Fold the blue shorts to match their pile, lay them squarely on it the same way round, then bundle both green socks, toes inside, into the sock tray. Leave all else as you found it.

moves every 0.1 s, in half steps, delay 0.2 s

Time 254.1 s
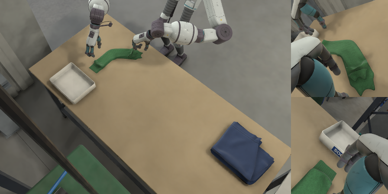C561 R406891557500600499451499413064t521516653i530600654m506601654e417868690 L484891561500600500600500493028t521475653i522409655m509446593e619866566

hold
R497498506500496500500m500499500 L497504503
R495498513500494500500t500501500i500499500 L496506504t500499500i500501500
R489496521500490500500 L493510507501502501500
R486496529500486500500t500502500i500498500m500498500 L491512508500502503500t500498500i500502500
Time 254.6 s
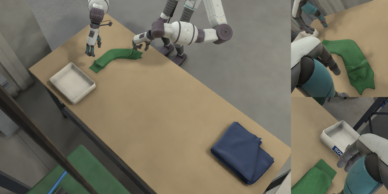C561 R405891558500600500453500412064t521516653i530600654m506601654e416868691 L484892561500600500600500493028t521475653i522409655m509446593e619866567

R479494539500482500500t500503500m500499500 L490516510501502504500e501504504
R477494546501480499500t500508500i500496500m500498500 L488518514500502506500i500502500
R472492554501476499500t500502500i500498500m500498500 L487524515500504506500t500498500i500503500
R470494561501472499500t500505500i500496500m500497500e470488564 L485530517500504506500t501494499i501507499m500500498
R467492567500472500500t500499500i500499500m500499500 L487530515501504507500t500498500i500502500m499500500
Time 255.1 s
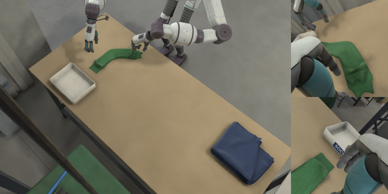C561 R401890567500600500466500406056t521521653i530597655m506599654e412868700 L481895563496600500600504491025t521473653i522411655m509446593e619867567

R465492568500472500500t500501500i500497500m500496500 L488528514501504507500t500497500i500504499m500500499
R467496570501470499500t500503500i500497500m500498500 L490528512500504506500t500493499i501508498m500500497
R467498570501470499500t500501500i500499500m500499500 L490530510500504506500t500499500i500500501m500500501
R464500573501472499500t500502500i500497500m500497500 L490530510500504506500t500498500i500502500m500500501
R464500573501474499500t500504500i500497500m500498500 L491530508501504507500t500503501i499496501m500500503
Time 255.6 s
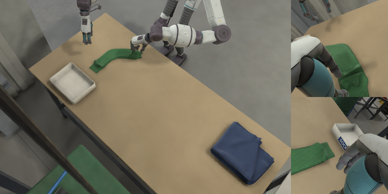C561 R393888584499600500491500400050t522523653i530593655m506594654e405865716 L478903567491600501599509487014t522466652i523419653m509446590e619872570

R465498568501476499500t501514498i500491499m500495499 L491528508m500500501
R471500560501480499500t500502500i500498500m500498500 L494526505501502504500
R476502550501484499500t500499500m500499500 L496520504
R479502542501486499500t500501500i500498500m500498500 L497518503500500503500i500499500
R483500532501490499500t500499500i500500501m500498500 L499512501500500503500
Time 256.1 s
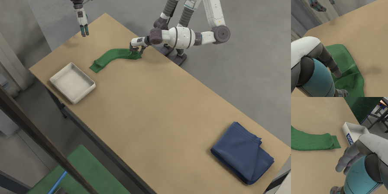C561 R385888601499600500512500401038t522530653i530588654m506590654e402863731 L476910569487599502598514485018t521469653i523416655m508446593e619876573

R489500524501492499500i500500501 L499510501
R495500513i500501500
hold
hold
hold
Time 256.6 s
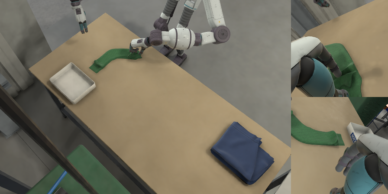C561 R382888607500600501519501402039t522528653i530588655m506589654e401862736 L475912569485599503598515485018t521469653i523415655m508446593e619877574

hold
L500502500
L500504500
L500508500
L500508500
L500508500500500503500
L500508500
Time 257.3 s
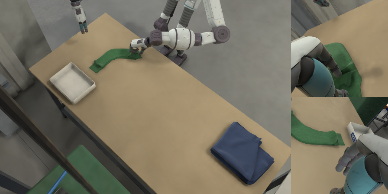C561 R382888607500600501519501402039t522528653i530588655m506589654e401862736 L475913569485599503598515485018t521469653i523415655m508446593e619878575

L500508500
L500508500
L500508500
L501508501
L500500500
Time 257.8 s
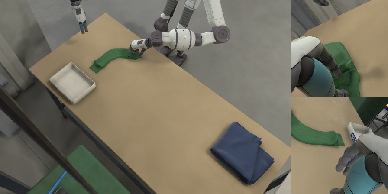C561 R382888607500600501519501402039t522528653i530588655m506589654e401862736 L475915569484599503598516485018t521469653i523415655m508446593e620878575

Lt500501500
hold
hold
hold
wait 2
L500502500
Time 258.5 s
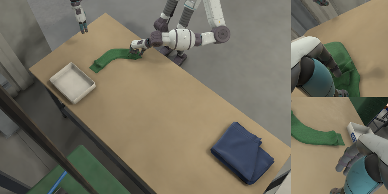C561 R382888607500600501519501402039t522528653i530588655m506589654e401862736 L475915569484599502598516485018t521469653i523415655m508446593e620878575

L500506500t500501500
hold
L500506500
L500506500
Lt500502501
L500508500
hold
L500506500
Lt500501500i500502500
L497508500t500497499i500503499m500500499
L496508501t501493499i501507499m500500497
L496506501t501487497i502512497m500501496
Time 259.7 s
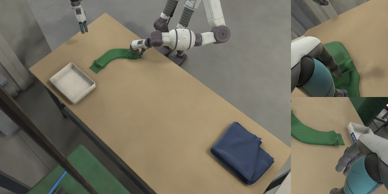C561 R382888607500600501519501402039t522528653i530588655m506589654e401862736 L475915569485599502598516485017t521468653i523415655m508446593e620878575

L496504501t502483496i503517496m500500496
L496504501t502480494i503519494m500500496
L496502501t502483494i503516494m500500496
L496504501t501486495i502513495m500500496
L494506500t501493498i501507498m500500496
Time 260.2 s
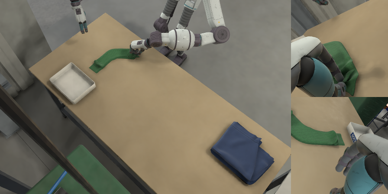C561 R382888607500600501519501402039t522528653i530588655m506589654e401862736 L474916570484599502598516485000t523451649i526432651m509446588e619879576

L494508500t501493498i501508498m500500496
L496508501t501491498i501509497m500500496
L496510501
L496508501t501490497i501510496m500499498
L496508501t503480492i504520491m500498499
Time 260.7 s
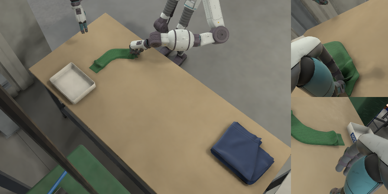C561 R382888607500600501519501402039t522528653i530588655m506589654e401862736 L473917570484599502597516485000t523448649i526434651m509446581e618880576

L494508500t503477490i504523489
L494508500
Lt504477490i505524489
Lt504477489i503524488m500500499
Lt504476489i504525488
